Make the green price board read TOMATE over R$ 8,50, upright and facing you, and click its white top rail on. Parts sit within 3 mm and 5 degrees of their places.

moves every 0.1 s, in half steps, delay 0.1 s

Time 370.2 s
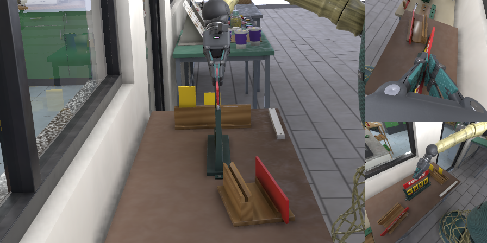C518 R523591624496572431400499506005e568528773

R501542499
R501546499e493512495
R501542499e495508494
R501532501
R501520501
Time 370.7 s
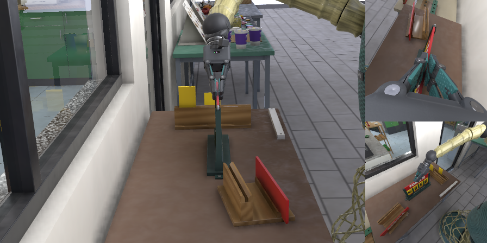C518 R523603624495572431400499506005e566531772

hold
R501502499
hold
hold
R501500499500500500540
R501500499500500500540
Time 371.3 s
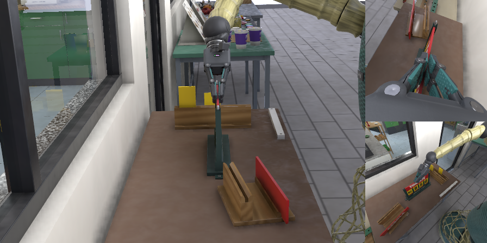C518 R523604624495572431400499506006e566532772

R500500500500500500540
R500500500500500500521
hold
hold
R499488499
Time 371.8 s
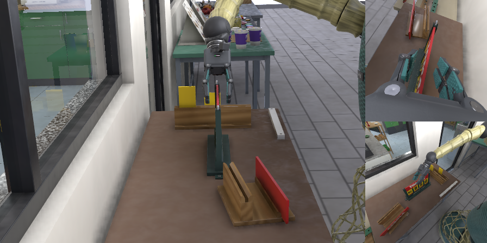C518 R523605624495572431400499506050e566532772

R499466499
R508448512
R526440533501500499500
R544458552503500500500
R558490569503500500500e546472564
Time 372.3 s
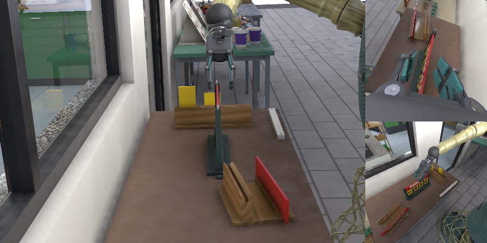C518 R526594628495572431400499506050e570528776

R564518575504500499500
R563532577
R563540577504498499500
R561544574506498498500
R561548572507500499500
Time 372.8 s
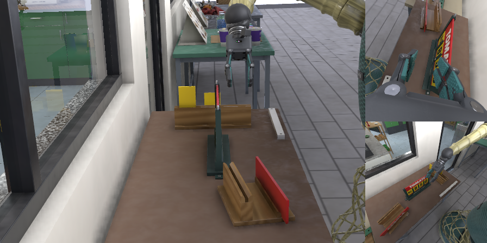C518 R543600649495574433400499506050e582524795

R561550572
R560550570504498499500e544508555
R560556570506498498500
R558556569
R557556567504500499500
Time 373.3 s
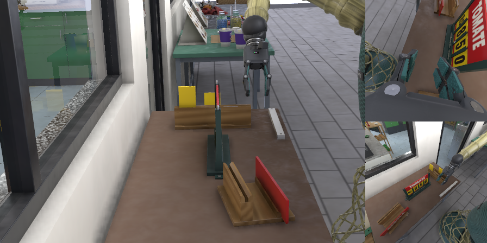C518 R559614668495577436400499506050e594526810

R557560567506500500500
R553560563506498500500
R548558557504498499500
R540552548504500499500
R529544536504500499500
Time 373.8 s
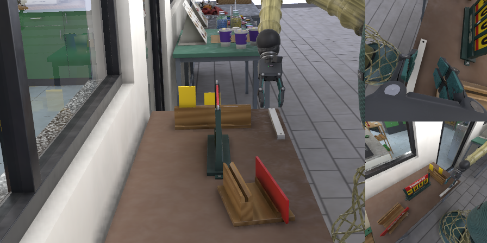C518 R573630686495579439400499505050e606533824

R520534522
R513526515
R508518509
R504512504
R501506499
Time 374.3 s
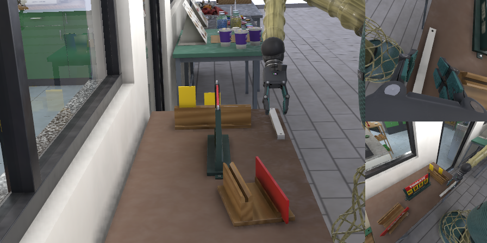C518 R578638691496580440400499505050e609537828

R500502497
hold
R500500500
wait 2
R500512500
R500524500
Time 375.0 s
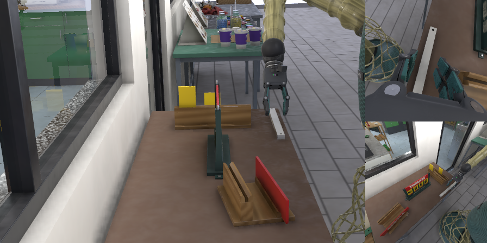C518 R578639691496580440400499505050e609537828

R499528499
R500528500501500499500
R500522500
R500512500
hold
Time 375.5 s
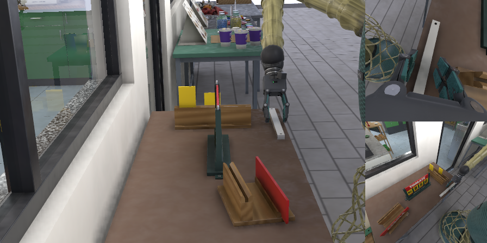C518 R577646691496580440400500505050e605539826

R501500499
hold
hold
R500500500500500500460
R500500500500500500460
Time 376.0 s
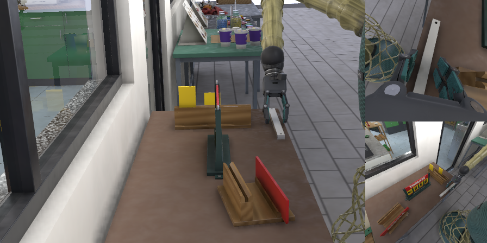C518 R577646691496580440400499505050e605539826

R500500500500500500460
R499500499500500500461
hold
R501500499
R501496499
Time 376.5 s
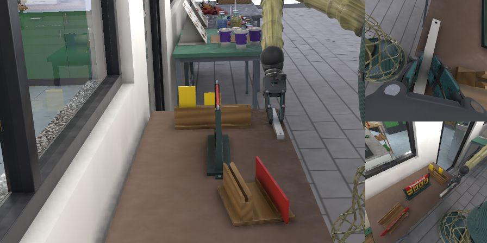C518 R577646691496580440400500505023e605540826

R496480493
R488460484
R475444469
R462434454
R452432441
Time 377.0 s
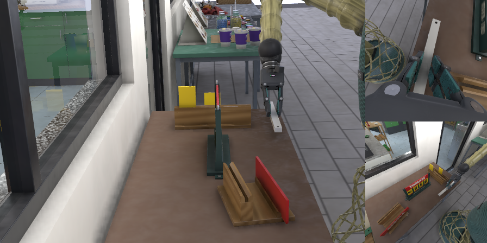C518 R574637686496580440400500505023e604535824

R448434436
R448438436
R448438436
R446440436
R446442433
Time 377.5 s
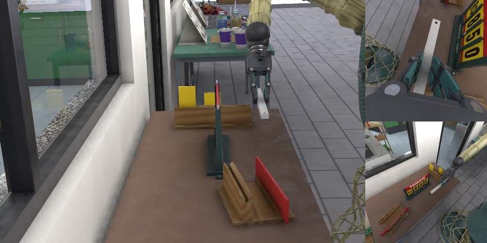C518 R560619669497580441400500505023e594527811

R444444432
R446444433
R444446432
R444448432
R443450430
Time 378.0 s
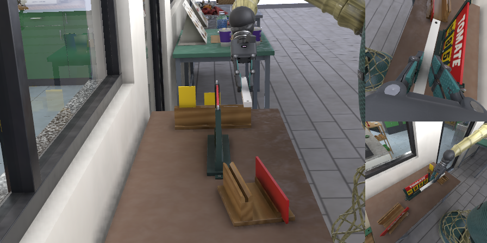C518 R545604651497580440400500505023e584522795

R442450429e468484434
R443456430
R444460432
R450470438
R456482448
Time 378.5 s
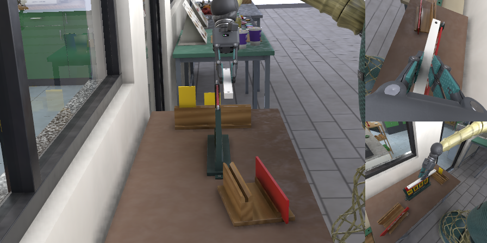C518 R529591632497580440400500505023e574520777

R470496463
R480506475
R490510485
R495510494
R499506499
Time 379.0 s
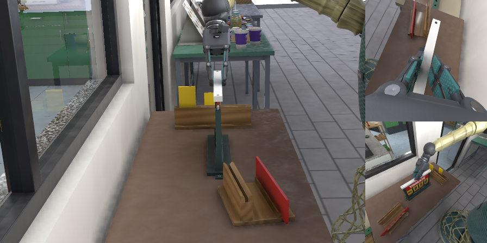C518 R523592624497580440400500505023e569522768

R500504500
hold
hold
hold
R501508501
R501516501499498501500
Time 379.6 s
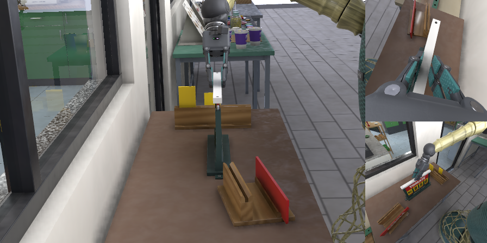C518 R523593624497580440400500505023e568523767

R500520500
R500518500
R501520499
R501520499
R500520500
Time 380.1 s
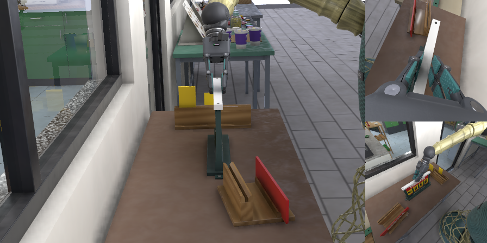C518 R523597624497579439400499505023e567525768

R500526500
R500528500
R501524499e499496490
R501518499e500494492
R501510499
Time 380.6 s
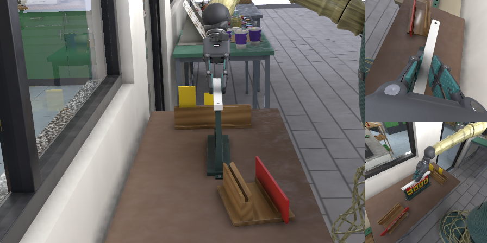C518 R523598624496579439400499505023e567525768

R501502499
R501494499
hold
hold
hold
R500494500503500500540
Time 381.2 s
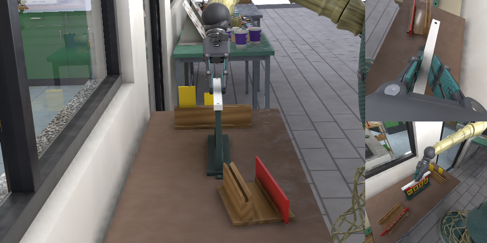C518 R523598624496579439400499505023e568525768

R500494500503500500540
R503498500501500499540
R501502499501500499526
hold
R500500500
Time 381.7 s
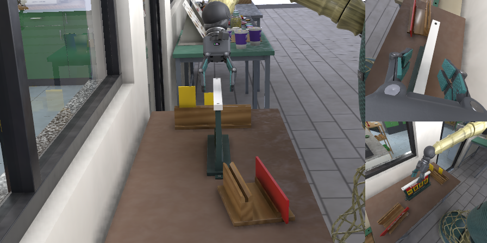C518 R523597624496580440400499505075e568524767

R501486501
R501464504
R506442513
R514430531
R520430546
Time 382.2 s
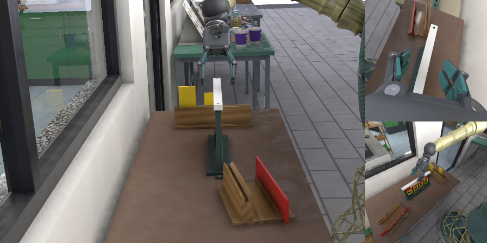C518 R523590625496580440400499505075e570521769

R525436558
R523446559
R521456551e534488550
R515466538e526490536
R510476523e517494522
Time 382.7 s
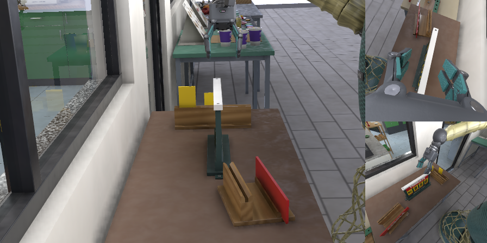C518 R529574639496580440400499505075e580516783

R506486510e509496510
Re504498504
R500500500
hold
hold
